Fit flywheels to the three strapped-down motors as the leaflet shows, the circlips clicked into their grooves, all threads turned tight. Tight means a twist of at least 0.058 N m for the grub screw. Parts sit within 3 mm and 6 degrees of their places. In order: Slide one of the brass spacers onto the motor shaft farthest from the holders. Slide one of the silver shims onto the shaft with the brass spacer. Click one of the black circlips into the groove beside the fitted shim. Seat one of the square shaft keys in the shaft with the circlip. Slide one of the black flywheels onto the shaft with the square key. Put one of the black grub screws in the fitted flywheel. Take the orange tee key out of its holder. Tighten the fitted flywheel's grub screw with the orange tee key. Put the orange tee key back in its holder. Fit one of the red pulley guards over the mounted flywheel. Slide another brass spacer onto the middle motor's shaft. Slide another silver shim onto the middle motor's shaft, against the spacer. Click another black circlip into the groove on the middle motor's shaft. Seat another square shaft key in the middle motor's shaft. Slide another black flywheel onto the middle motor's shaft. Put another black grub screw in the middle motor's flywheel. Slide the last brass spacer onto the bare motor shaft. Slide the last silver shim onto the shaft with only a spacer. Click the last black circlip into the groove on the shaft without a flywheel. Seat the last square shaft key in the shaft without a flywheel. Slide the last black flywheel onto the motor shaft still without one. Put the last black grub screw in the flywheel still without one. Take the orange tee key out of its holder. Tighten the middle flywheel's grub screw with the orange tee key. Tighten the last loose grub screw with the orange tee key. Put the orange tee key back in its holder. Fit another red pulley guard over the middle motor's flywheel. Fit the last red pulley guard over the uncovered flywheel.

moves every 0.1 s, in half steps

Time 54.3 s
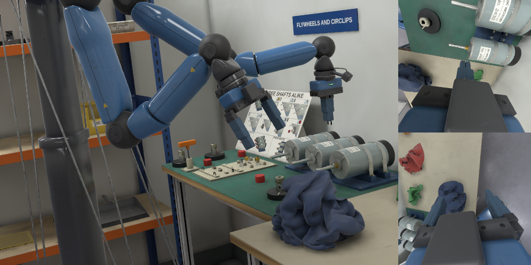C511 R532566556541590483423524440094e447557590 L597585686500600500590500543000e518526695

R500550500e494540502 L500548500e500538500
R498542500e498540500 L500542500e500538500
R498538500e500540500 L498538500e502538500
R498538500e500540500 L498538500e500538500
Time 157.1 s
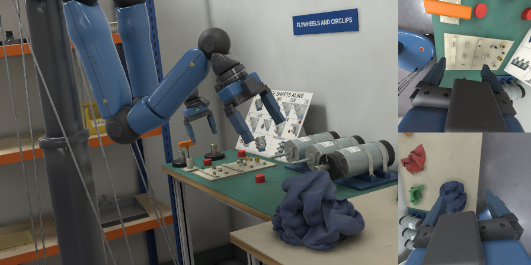C511 R532562556541590483423524440094e447554590 L498606781522598500590480538078e452555709

L587524407475506475472
L585524407473506477500
L585524405469504479500
L585526405465504483500
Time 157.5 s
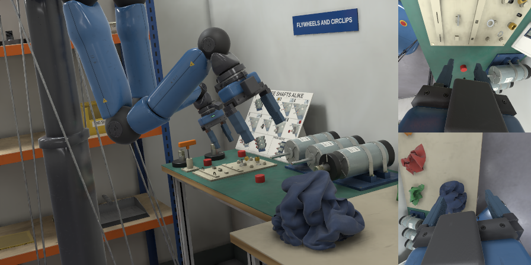C511 R532562556541590483423524440094e447554590 L517611761537591480588473539050e450556706

L583526405464506487500
L579528407464506491500
L575532411462508499500
L565536418464508505500
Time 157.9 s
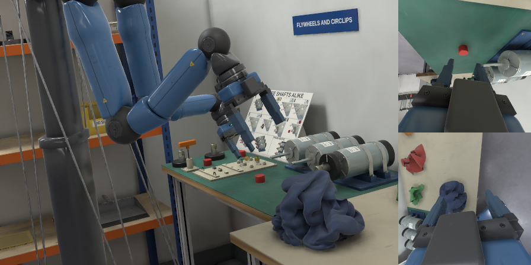C511 R532562556541590483423524440094e447554590 L534618740539580454589480542050e456555711

L550538436468506509500
L533538457472502515500
L517532477478500515500
L506526492486498508500
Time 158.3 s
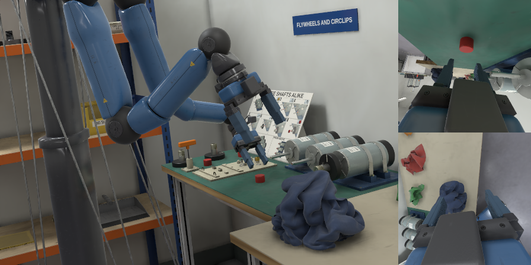C511 R532562556541590483423524440094e447554590 L542626729531572438591497542050e468552719

L500518498494498504500
L498512500
L498508500
L500504500
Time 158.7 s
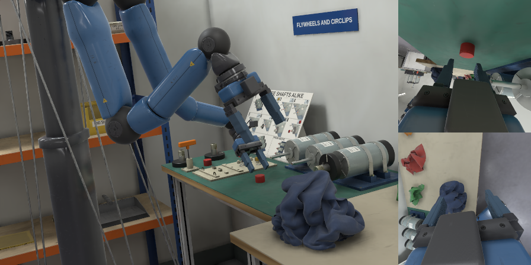C511 R532562556541590483423524440094e447554590 L542629729530571436590500543050e470551721

hold
hold
hold
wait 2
L500516500
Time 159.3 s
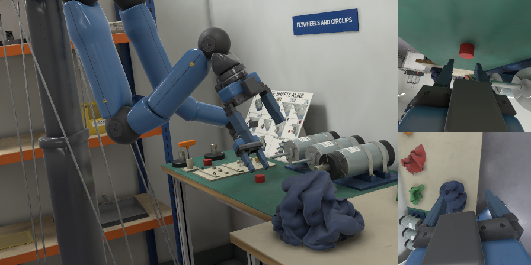C511 R532562556541590483423524440094e447554590 L542629729530571436590500543050e470551721

L500530500
L500532500
L500530500
L500522500
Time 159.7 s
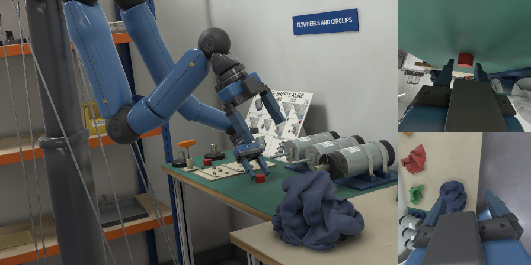C511 R532562556541590483423524440094e447554590 L542636729530570436590500543050e474549725

L500514500
hold
L498502500
L498500500500502500460
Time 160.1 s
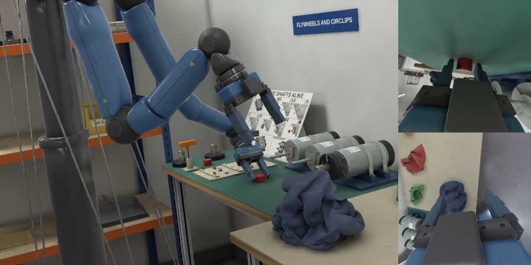C511 R532562556541590483423524440094e447554590 L542638729530571436590500543050e476549726

L500500500500502500460
L500500500500500500460
hold
L500498500500500500460
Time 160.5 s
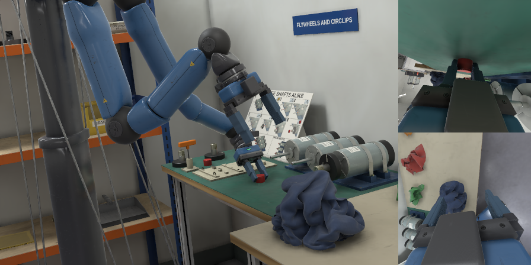C511 R532562556541590483423524440094e447554590 L542638729530571436591500542034e476549726

hold
hold
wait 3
L500488502506500496500
L502476500514504492500
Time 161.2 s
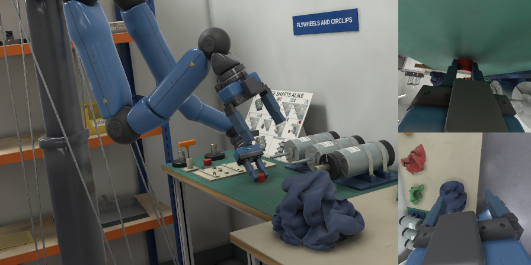C511 R532562556541590483423524440094e447554590 L543637729531571437591498542034e474550724

L505470484528512487500
L513468470539522483500
L518472449552534484500
L526480429562546488500
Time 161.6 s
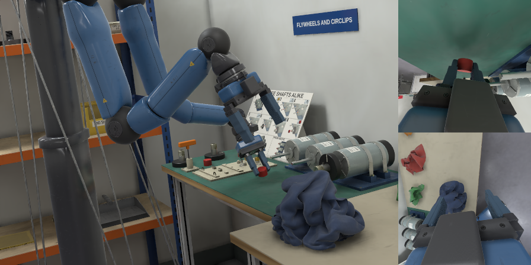C511 R532561556541590483423524440094e447554590 L545631723530584455595478522034e463554712

L531488423566550488500
L533492425566550488500
L533492425566550486500
L536490425563552482500
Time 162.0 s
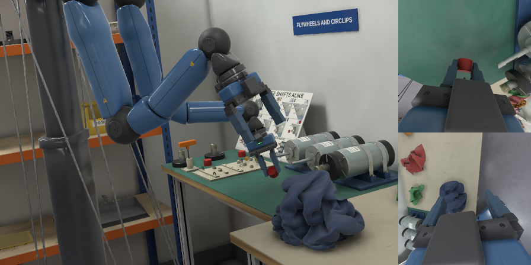C511 R532562556541590483423524440094e447554590 L553629706528596492591471471034e458555704

L537488423561554478500
L539488419561554476500
L545486414559552474500
L553484410553550474500
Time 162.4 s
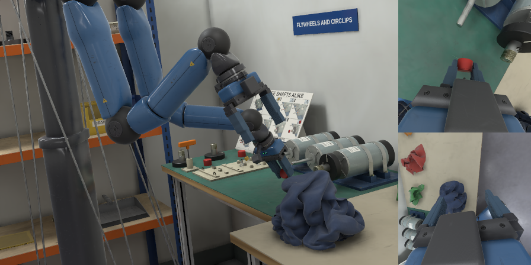C511 R532562556541590483423524440094e447554590 L562626688548585521565483426034e461555699

L553486422543542479500
L552490442532532485500
L545494470520518491500
L536496495512506496500
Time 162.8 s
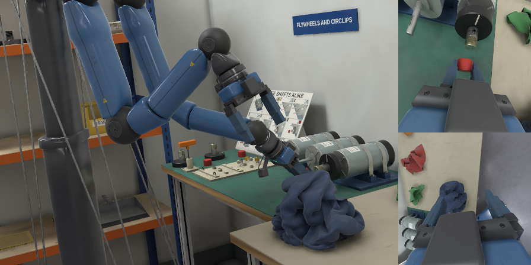C511 R532562556541590483423524440094e447554590 L573624674563572528543498410034e470553692

L524496507506502498500
L516498507502500500500
L508500506
L506498504
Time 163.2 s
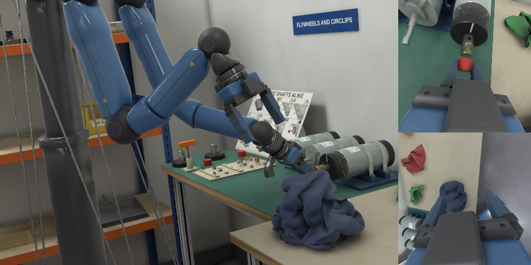C511 R532562556541590483423524440094e447554590 L577623676564571530542500409034e474551691

hold
hold
hold
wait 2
L504500502498500502500
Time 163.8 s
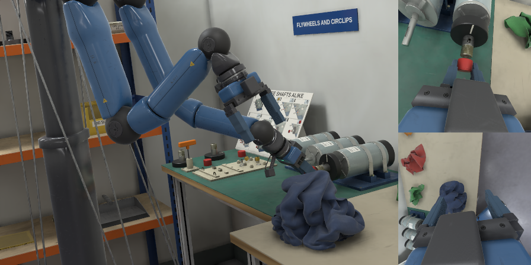C511 R532562556541590483423524440094e447554590 L578623676564571530543500409034e474551691

L510502504498500504500
L512500504500500504500
L510500504
L510500504
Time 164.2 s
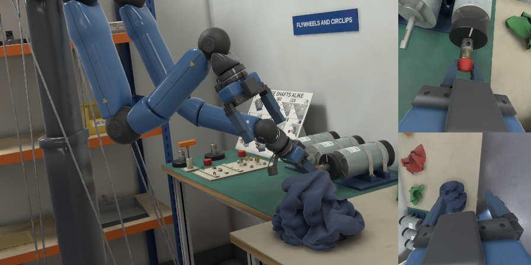C511 R532562556541590483423524440094e447554590 L580624676562572530543500410034e477550690

L508498504
hold
hold
hold
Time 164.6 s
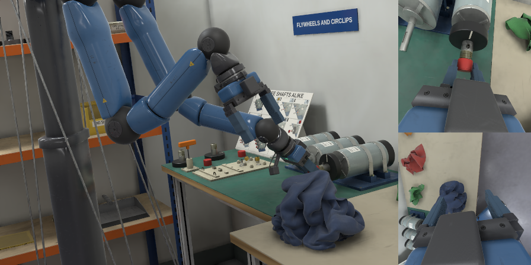C511 R532562556541590483423524440094e447554590 L581623677562572530543500410034e477550690

hold
hold
hold
L508500504
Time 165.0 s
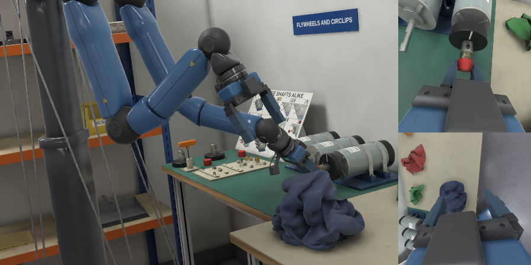C511 R532562556541590483423524440094e447554590 L581623677562572530543500410034e477550690

L518500509
L518500509
L514500506
L510500504
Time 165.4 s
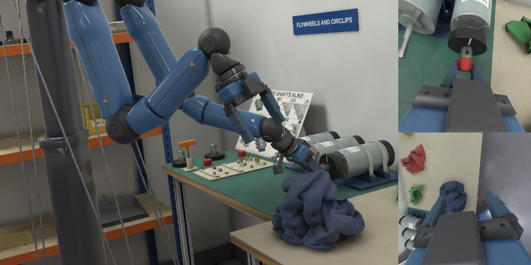C511 R532562556541590483423524440094e447554590 L584623679562572530543501410034e480549690

L508500504
L506500502
hold
hold
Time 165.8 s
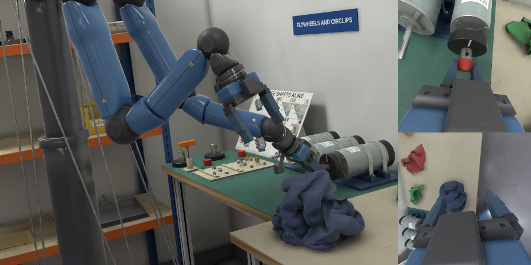C511 R532561556541590484423524440094e447554590 L585623679562572530543501410034e481549690

L502500500
L500500500498500500516
hold
L500500500500500500500
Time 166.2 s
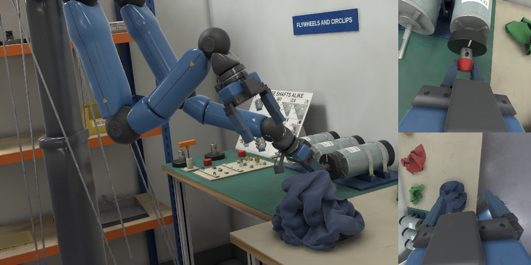C511 R532562556541590483423524440094e447554590 L585623679562573529543500410034e481549690

hold
hold
hold
hold
hold
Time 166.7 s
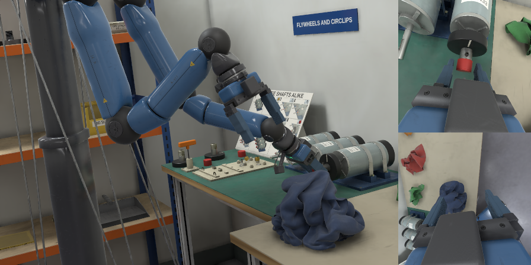C511 R532562556541590483423524440094e447554590 L585624679562573529543500410050e481549690

L486486494
L474470491498500498500
L468462503490494490500
L465458523477486485500
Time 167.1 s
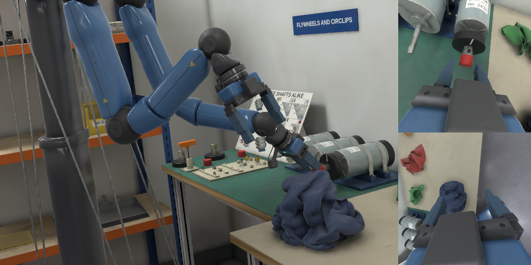C511 R532562556541590484423524440094e447554590 L579617679565571527545493411050e473552693

L462460559463472481500
L461468595455460481481
L464478613449450482500
L468482617445442482500
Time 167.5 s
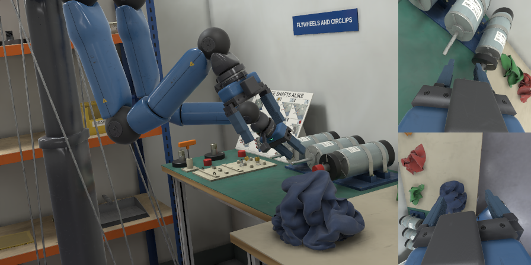C511 R532561556541590484423524440094e447554590 L571610700566571523567457439041e456555702

L472488613443440482500
L474492609443440482500
L476496607445440482500
L475498605447438482500
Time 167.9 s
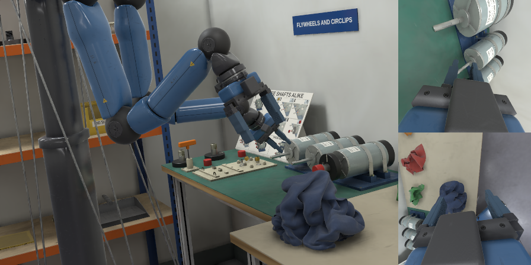C511 R532562556541590484423524440094e447554590 L565609724566572522574433499031e448556703

L476498605447438480500
L477500605447438478500
L477502603447438478500
L477506603447438476500
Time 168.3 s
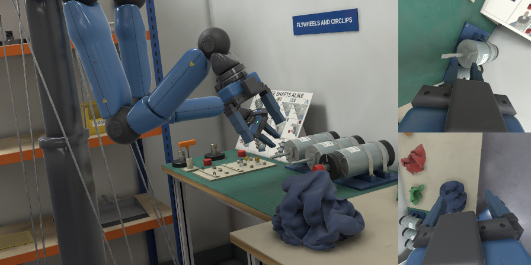C511 R532562556541590484423524440094e447554590 L560609747567570524548435559031e447556703

L478508607449438474500
L476510609449438476500
L476514613451440476500
L474520615451440474500
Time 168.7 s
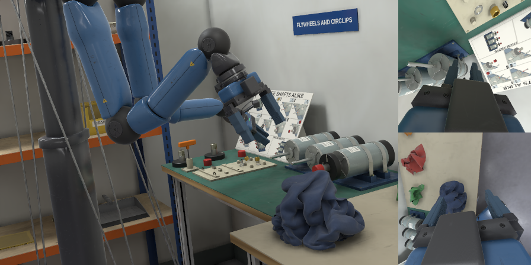C511 R532562556541590484423524440094e447554590 L555612772569567528500461592031e452556706

L474528613453442478500
L476536607457448481500
L481540585466460489500
L486544559472472495500
